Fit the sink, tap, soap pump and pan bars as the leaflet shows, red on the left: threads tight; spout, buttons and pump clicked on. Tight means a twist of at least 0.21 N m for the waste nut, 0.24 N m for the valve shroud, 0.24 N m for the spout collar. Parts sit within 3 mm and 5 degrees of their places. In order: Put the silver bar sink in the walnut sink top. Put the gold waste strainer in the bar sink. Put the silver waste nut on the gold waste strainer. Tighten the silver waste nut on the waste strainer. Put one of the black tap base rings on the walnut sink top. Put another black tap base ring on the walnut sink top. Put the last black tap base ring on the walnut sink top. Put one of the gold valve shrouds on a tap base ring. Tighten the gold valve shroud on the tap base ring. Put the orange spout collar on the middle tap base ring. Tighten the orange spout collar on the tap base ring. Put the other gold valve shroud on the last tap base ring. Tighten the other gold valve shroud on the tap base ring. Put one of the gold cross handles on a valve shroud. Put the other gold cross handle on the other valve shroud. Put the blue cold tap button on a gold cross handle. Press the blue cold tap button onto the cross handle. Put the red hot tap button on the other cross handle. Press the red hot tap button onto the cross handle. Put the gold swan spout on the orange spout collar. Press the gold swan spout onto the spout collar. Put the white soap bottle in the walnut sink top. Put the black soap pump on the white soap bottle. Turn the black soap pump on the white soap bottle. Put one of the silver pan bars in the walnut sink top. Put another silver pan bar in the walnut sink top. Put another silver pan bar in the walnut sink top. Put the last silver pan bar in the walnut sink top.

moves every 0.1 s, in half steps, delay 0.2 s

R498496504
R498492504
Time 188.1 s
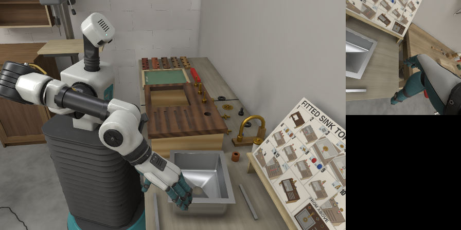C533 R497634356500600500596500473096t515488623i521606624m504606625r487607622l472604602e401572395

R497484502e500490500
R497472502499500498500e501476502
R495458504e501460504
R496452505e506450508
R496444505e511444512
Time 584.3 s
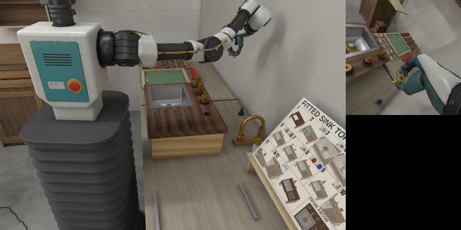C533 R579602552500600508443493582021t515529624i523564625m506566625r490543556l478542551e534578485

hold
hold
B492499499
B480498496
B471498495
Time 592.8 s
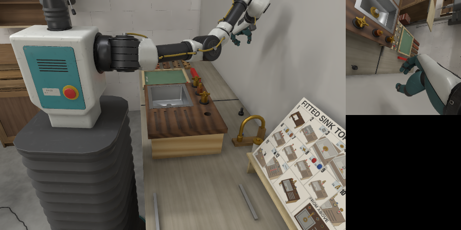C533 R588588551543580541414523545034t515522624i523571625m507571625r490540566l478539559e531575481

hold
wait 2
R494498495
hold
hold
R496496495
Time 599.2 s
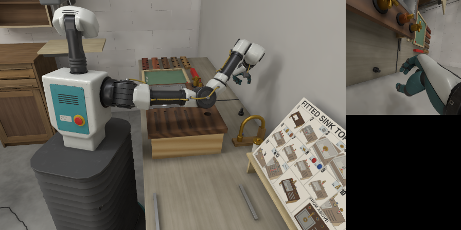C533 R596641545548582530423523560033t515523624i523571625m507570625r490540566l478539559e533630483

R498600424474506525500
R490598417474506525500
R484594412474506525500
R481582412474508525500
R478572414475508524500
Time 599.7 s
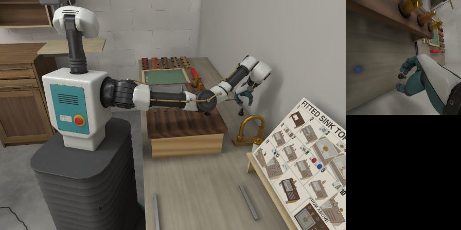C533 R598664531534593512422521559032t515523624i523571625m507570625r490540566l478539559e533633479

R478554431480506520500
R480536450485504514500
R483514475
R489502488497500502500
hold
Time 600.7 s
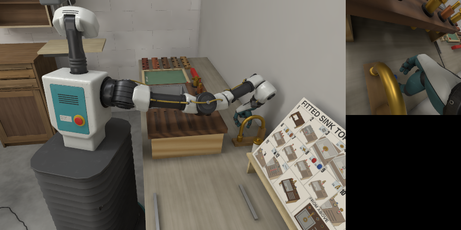C533 R593684509514599490421517560032t515523624i523571625m507570625r490540566l478539559e533635478

R490530497499502498500
R490530497
R490528497
R492524496
R492518496
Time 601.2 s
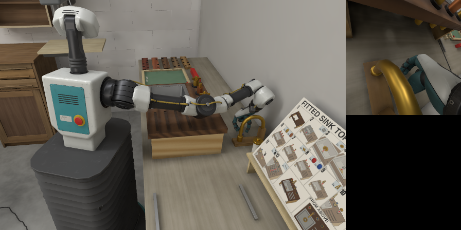C533 R593692509514598489422518560032t515523624i523571625m507570625r490540566l478539559e532638477

R492510499
hold
hold
hold
Rt500505500i500496500m500495500
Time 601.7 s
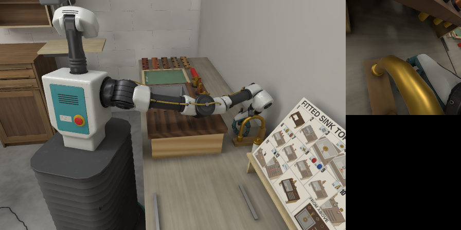C533 R593696508514598489422518560032t515523624i523570625m507570625r490540566l478539559e532639479

hold
Rt500505500m500495500
Rt500504500i500496500m500495500
Rt500504500m500495500
Rt500504500i500496500m500495500
Rt499499500i500496501m500499500
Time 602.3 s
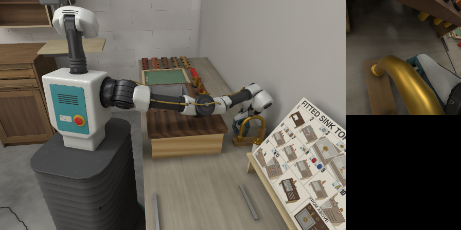C533 R593696509514598489422518560021t515529624i523566625m507564625r490540566l478539559e532639479

hold
Rt500506499i500500499m499497499
Rt502515496i500498498m499494497r500500498l501500498
Rt502520494i499495498m499491497r500500497
Ri499493498m500491496r500500497l501500497
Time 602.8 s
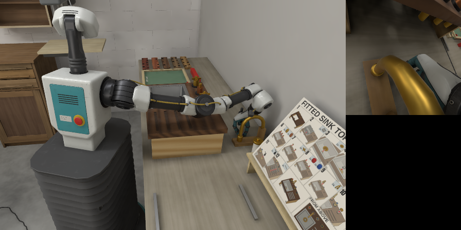C533 R593696509514598489422518560018t515529625i523562626m506561626r490540566l478539559e532639479

Rr500500497
Rt501516495i499492497r500500497l501500498
Rr500500497l500500498
Rr500500497l500500498
hold
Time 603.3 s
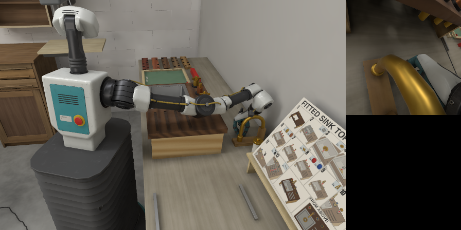C533 R593696509514598489422518560014t516532624i524562625m506561625r490540562l479539556e532639479

Rr500501497l500501498
R492490496
R492478499
R487468510r500501499l500501499
R478462524
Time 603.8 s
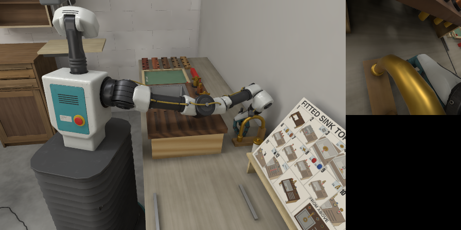C533 R593696509514598489422518560014t515532624i524562625m506560625r490541558l479540553e532639479

R465460547
R453458568r499501499l500501499
R446456581
R447458583
R455464569
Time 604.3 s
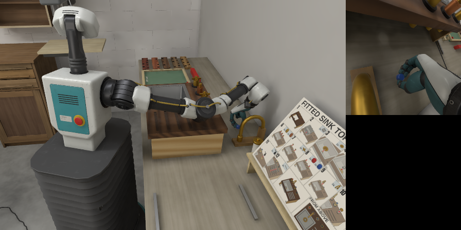C533 R588688517514598489422518560014t515532624i524562625m506560625r490542557l478542552e532641475

R467472550500500500500
R479482528
R487488512
hold
hold
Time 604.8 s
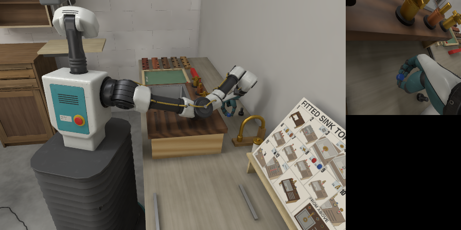C533 R579681533514598489422518560014t515532624i524562625m506560625r490542556l478542551e530643482

hold
hold
R498490497
R498478497502500499500e498482507
R496464498e494466509
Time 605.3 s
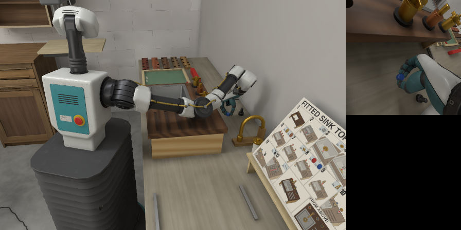C533 R578681533514598488422518560014t515532624i524562625m506560625r490542556l478542551e529643482

R495452496e493452510
R493446498e491448514
R494442499e492444516
R494442499e492444516
R496448498e492446513
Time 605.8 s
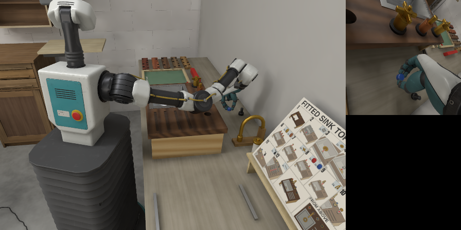C533 R579671533515598489422518560014t515532624i524562625m506560625r490542556l478542551e529635483

R495456496e494448512
R495452496e494446512
R495452496e494446512
R496454498e494446512
R496456498e494446512
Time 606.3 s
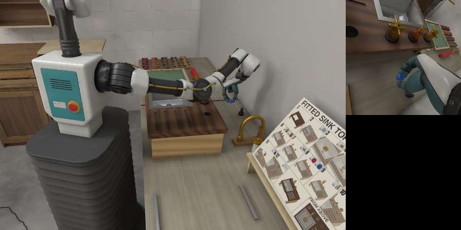C533 R579659533515598489422518560014t515532624i524562625m506560625r490542556l478542551e527622485

R496456498e494446509
R495454496e496446508
R493452498e496446508
R493450498e496444508
R493450498e496442508
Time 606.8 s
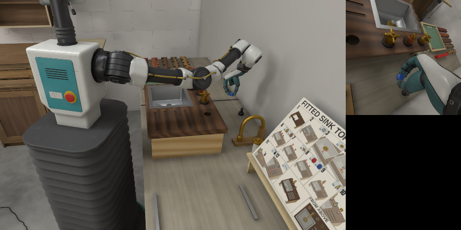C533 R579648533515598489422518560014t515532624i524562625m506560625r490542556l478542551e526610487

R495450496e496440508
R495452496t502516495i498492498r500501500e496440508
R495454496e496442508
R495458496e496444508
R495468496e498456507
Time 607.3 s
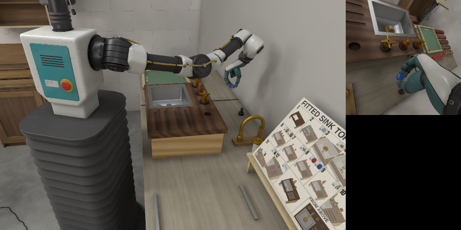C533 R579638533515598489422518560014t516532624i524562625m506560625r490542556l478542551e525596488

R493480498
hold
hold
R495494496
hold
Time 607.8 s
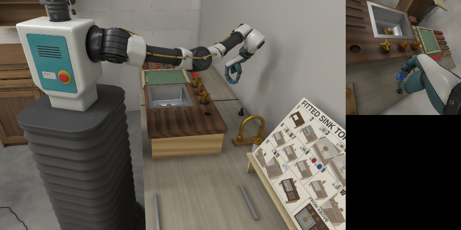C533 R579632534515598489422518560014t516532624i523563625m506560625r490543556l478542551e524589489

hold
R476496495
R458498494
R437500490
R424500490
R413502491
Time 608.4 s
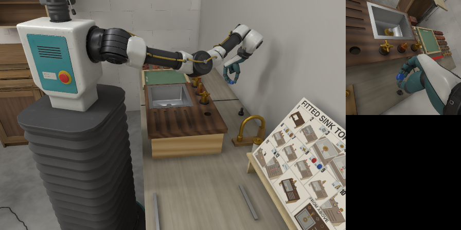C533 R577632534515598489422518560014t516532624i523563625m506560625r490543556l478542551e525594483

R401504492
R391506492500500503500
R397508493
R415512494
R446520498502500503500
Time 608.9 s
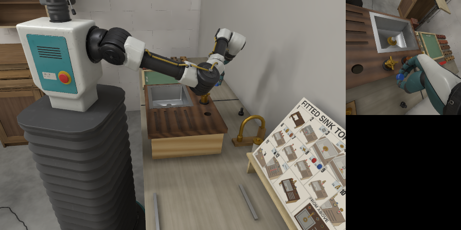C533 R557634531516598489422519560014t516532624i523563625m506560625r490543556l478542551e529596457

R477528503
R494524505t500515495i498491497
hold
hold
hold
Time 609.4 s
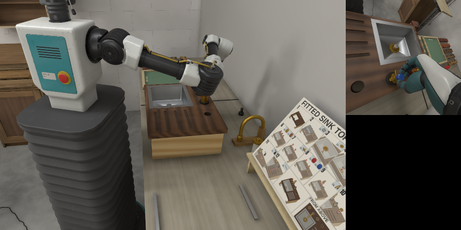C533 R543640531514598489422518559014t516532624i523563625m506560625r490543556l478542551e530593450

hold
hold
R500496500
R500496503
R500496503
hold
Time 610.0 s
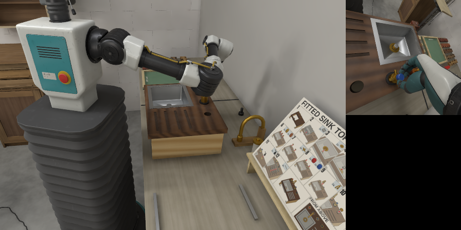C533 R543641531514598489422517560014t516532624i523563625m506560625r490543556l478542551e530593450

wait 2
R497500500
R498504501501500502500
R498508501
R497510500
R497510500
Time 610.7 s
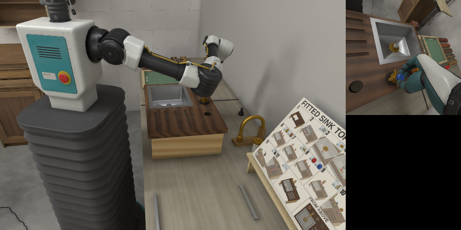C533 R543641531514598489422517560014t516532624i523563625m506560625r490543556l478542551e529595451

R499510498
Rt499515495i499491497m500493497
R497500500
R498498501
hold
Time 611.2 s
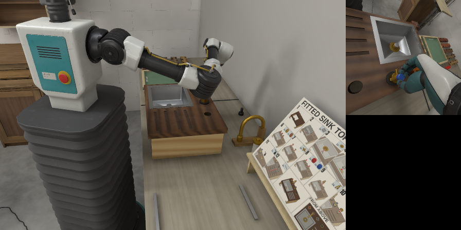C533 R543644531513599490421516560014t516532624i523562625m506560625r490543556l478542551e529596451

hold
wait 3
Rt501522493i498488496m499490496
Rt502528489i498485494m499487494
R498500501t502528488m499486494
R498504501t502529488i498484494
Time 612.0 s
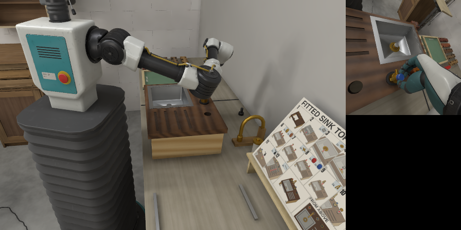C533 R543644531513599490421516560014t515532624i523562625m507560625r490543556l478542551e529596451

R498506501
R497510500
R497514500
R500518500
R500520500
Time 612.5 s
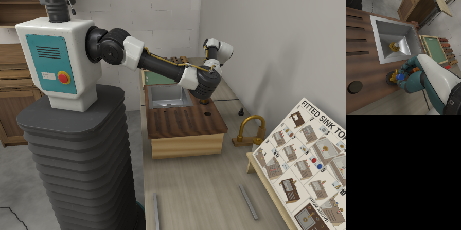C533 R543644531513599490421516560013t515532624i524561625m507559625r490543556l478542551e528597451

R500522500
R500524500t504531487i497488496m499486494
R500498500
hold
hold
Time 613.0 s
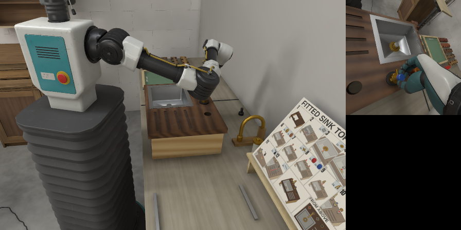C533 R543645531513599491421516560012t514531624i524560624m506558624r490543556l478542551e528598451

Rt503529487i497485494m499486492
hold
hold
R497502500
hold
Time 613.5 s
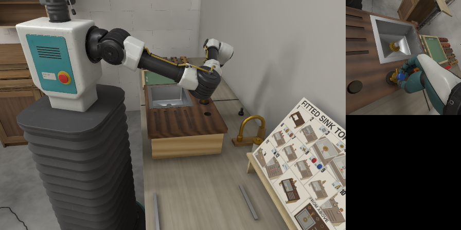C533 R543645531513599490421516560012t515533624i525562625m506558625r490543556l478542551e528597451

R497504500
R497506500
R497508500
R497510500
R497512500
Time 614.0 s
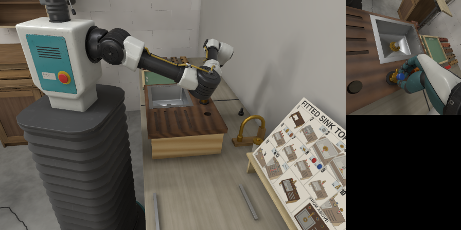C533 R543645531513599490421516560011t515533624i525561625m506557624r490543556l478542551e528597451

R499512498t507528489m500492497
R499514498
R499516498
R499520498499500498500t508529488i497487496
R500522497t507530487i497488496m499492496
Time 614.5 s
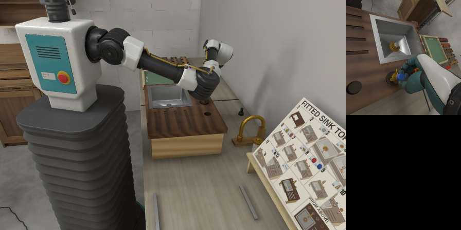C533 R543646532513599490421516560009t511533624i524560624m506554622r490543556l478542551e528598451

R500524497
R500528497
R500530497
R502500503500500500500
R502498503
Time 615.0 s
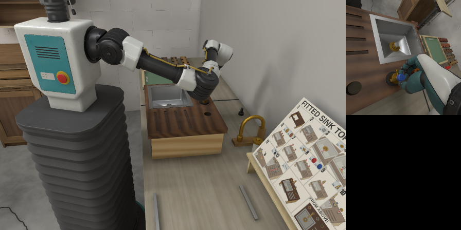C533 R543646532513599491421516560008t510533624i524559623m505552622r490543556l478542551e528599452

hold
Rt506527489i497485495
hold
hold
hold
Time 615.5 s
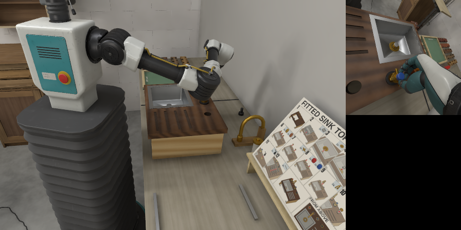C533 R544645532512599491421515560007t512535623i524562625m505552622r490543556l478542551e528598452

R498498501
hold
hold
hold
R498498501t504526489i496484494
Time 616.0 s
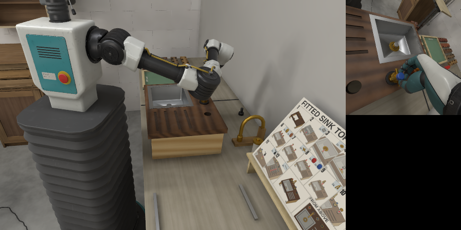C533 R544645532512599491421515560007t512535623i525562625m505552622r490543556l478542551e528598451

hold
hold
Ri497480492m500495498
Rt510523490i498484495
hold
R496496495t510522489
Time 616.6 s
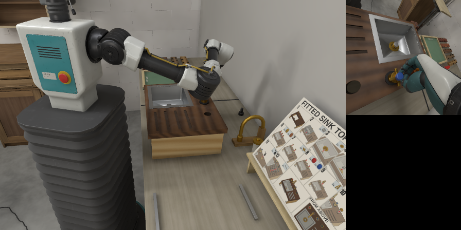C533 R544645532512599491421515560000t508541621i523561625m505550621r490543556l478542551e528598452

Ri497484494m499494497
Rt509520490i497485495m499495498
Rt508507496i498493497m500504501r500499502l501498502
Rt507489501i500503499m500515503r500499504l501497504
Rt506481503i500508500m501521504r500498508l501498507
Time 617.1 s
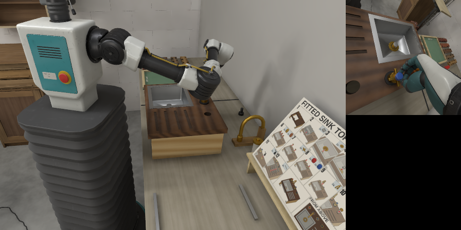C533 R544645533513599491421515560000t509541621i524561625m505551622r490543556l478542551e528598452

Rt506482503i500508500m501516503r500499504
Rt503488502i500506501r500500502l500500504
Rt501497501i500502501r500500502
Rt500502500r500499503
Rt499503500i500499500m501501501r500500502
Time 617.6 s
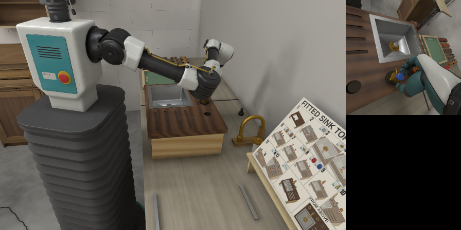C533 R544645532513599491421516560033t516521624i523569625m506570625r490541563l479539558e528598451

Rr500500501
Rt499501500m501501500r500500501
Rt500501500
R497496500501500502500t500501500m501500500
R497492500505500506500t500501500
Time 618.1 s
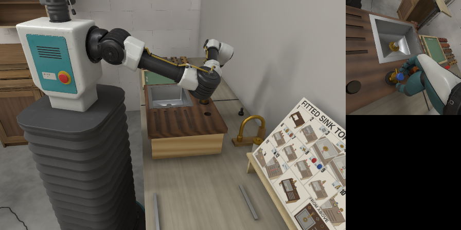C533 R543645532513599491421516560032t515523624i523569626m506569625r490540565l478539559e528597451

R496484501508500511500m500500501
R491474502512500516500m499500500
R484472505513500518500
R474480509508500511500
R471490512
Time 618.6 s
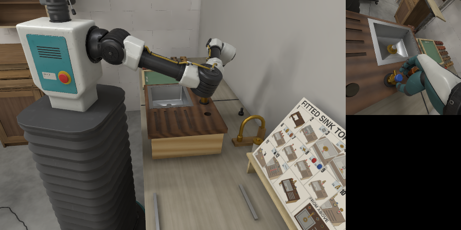C533 R543643532506600496421507560031t515524624i523569626m507570626r490540566l478539559e530593449

R479496508
hold
hold
hold
hold
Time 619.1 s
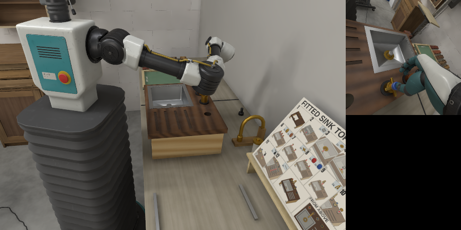C533 R538641534501600499420501560030t515524624i523569626m506570625r490540566l478539559e530591449

hold
R497498500
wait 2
R497500500
R497502500
R497506500t500501500
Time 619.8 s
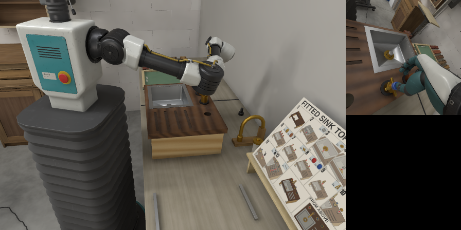C533 R538641534501600499420501560030t515524624i523569626m506570625r490540566l478539559e530591449

R498508501
R498510501
R498514501
R498516501
R498518501t499500501
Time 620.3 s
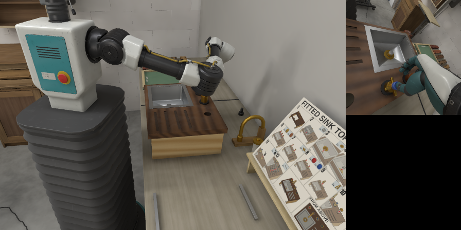C533 R538641534502600499420502560030t515525624i523569626m506570625r490540566l478539559e530592449

R498520501
R497522502
R497526502
R497528502
R498532501
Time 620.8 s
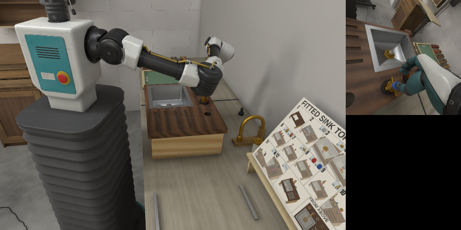C533 R538641534503600499420503561030t515525624i523569626m506570625r490540566l478539559e530593449

R498534501t499499501
R497536502
R501500504501500504500
R501500504
Rt501498501
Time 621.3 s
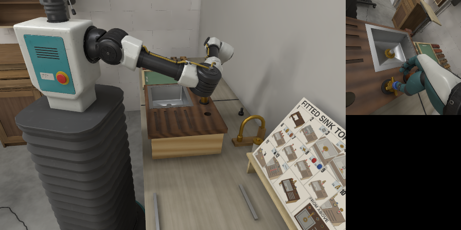C533 R538641534504600498420504561029t514525624i523569626m506570625r490540566l478539559e529594450

Rt500499500
hold
hold
R506498488505500506500t499500500
R517498477504500509500
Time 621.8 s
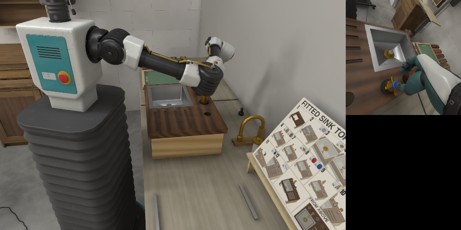C533 R539641534502600499420503561031t515523625i523569626m506570625r490540566l478539559e530593449

R520510477
R513522488
R504518495t501500500
hold
hold
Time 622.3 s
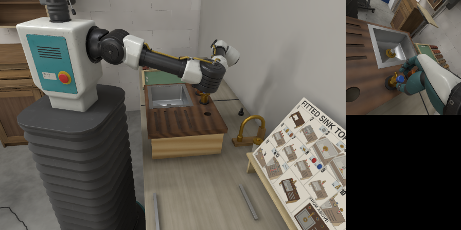C533 R542644531498600501420498561030t514524625i523569626m506570625r490540566l478539559e531588447

hold
hold
R497498500t500507500i500494500m500495500
hold
Rt500507500i500493500m500495500
Rt500501499i500493499m500495500
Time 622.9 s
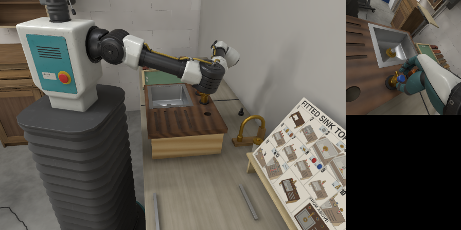C533 R542645531498600501420498561030t515524625i523569626m506569625r490540566l478539559e531589447

Ri500493499m500495500
Ri500494500m500495500
Ri500501500m500495500
Ri500499500m500499500
Rt501508499i499497499m500498499r500500499
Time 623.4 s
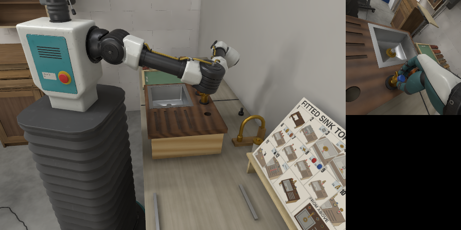C533 R542645531498600501420498561017t515527625i524558626m506560626r490540566l478539559e531589447

Rt501513497i499494498m499496497r500500497l501500497
Rt501511498
Rt501511497r500500497
Rr500500497l501500498
Rl501500498
Rt501511497i499495498m500495498r500500497l500500498
Rl500500498
Rt501512497i499494498r500501497l500500498
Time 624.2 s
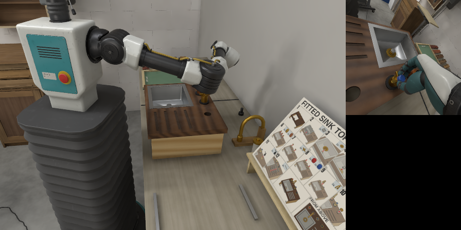C533 R542645531498600501420498561014t515529624i524557625m506559625r490540561l479539555e531589447

Rl500501498
R496494501r500501498
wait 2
R497492500t501515496i498493498m500494498r499501499l500501499
R497490500t501518495i498492497m500493497
Rr500501499l500501499
Rt501518494i498490496m500491496r500502499
